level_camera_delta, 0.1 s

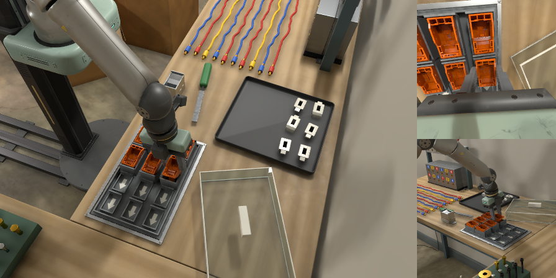R -74 755 454, 12 99 -6, 93 -14 -34, 35. Base. Camera 814, 1 82 57, 100 -2 0

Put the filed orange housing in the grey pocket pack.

R498502500500500500495
